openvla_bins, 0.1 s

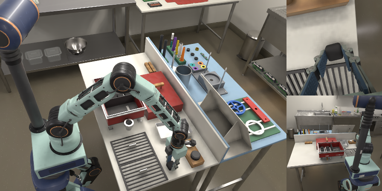R 145 348 1238, -6 71 70, 45 65 -62, 39. Base. Camera 1940, 6 -71 -70

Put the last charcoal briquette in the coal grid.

128 127 127 128 128 128 54 128 128 128
